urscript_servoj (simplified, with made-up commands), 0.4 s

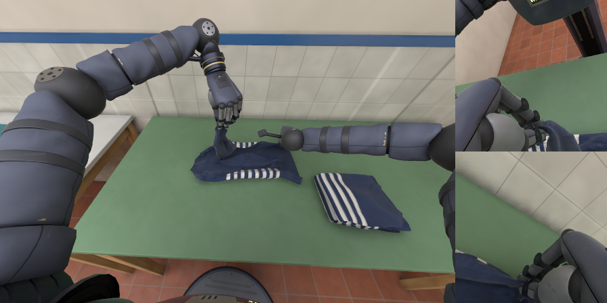R joints 99 31 -123 93 -146 60 -75, 677 -175 45, 29 -7 -95, 93 -21 30, 0, tips 15 40 125, 22 51 126, 6 49 126, -13 47 122, -28 49 109. L joints 105 23 -90 69 138 -102 -89, 501 74 254, 1 0 -100, 81 59 1, 0, tips 19 -40 125, 23 -53 126, 8 -50 126, -13 -47 121, -27 -49 109. Torso joints 608. Head 7 46. Camera 130 10 521, 69 8 -72, 12 -99 0
right: servoj([1.7305, 0.5325, -2.1444, 1.6309, -2.5490, 1.0485, -1.3114])
right: rq_move(255)
right: set_thumb([0.015, 0.040, 0.125])
right: set_index([0.022, 0.051, 0.126])
right: set_middle([0.006, 0.049, 0.126])
right: set_ring([-0.013, 0.047, 0.122])
right: set_little([-0.028, 0.049, 0.109])
left: servoj([1.8320, 0.3953, -1.5675, 1.2039, 2.4119, -1.7818, -1.5503])
left: rq_move(255)
left: set_thumb([0.019, -0.040, 0.125])
left: set_index([0.023, -0.053, 0.126])
left: set_middle([0.008, -0.050, 0.126])
left: set_ring([-0.013, -0.047, 0.121])
left: set_little([-0.027, -0.049, 0.109])
set_torso([0.608])
set_head([0.1217, 0.7980])

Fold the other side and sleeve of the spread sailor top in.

right: servoj([1.7227, 0.5392, -2.1483, 1.6612, -2.6022, 1.0837, -1.2669])
right: rq_move(254)
right: set_thumb([0.019, 0.075, 0.107])
right: set_index([0.019, 0.031, 0.117])
right: set_middle([0.005, 0.038, 0.120])
right: set_ring([-0.013, 0.048, 0.122])
right: set_little([-0.028, 0.050, 0.109])
left: servoj([1.8325, 0.4606, -1.5984, 1.3528, 2.4318, -1.6772, -1.4799])
left: set_thumb([0.019, -0.076, 0.107])
left: set_index([0.019, -0.034, 0.117])
left: set_middle([0.005, -0.038, 0.120])
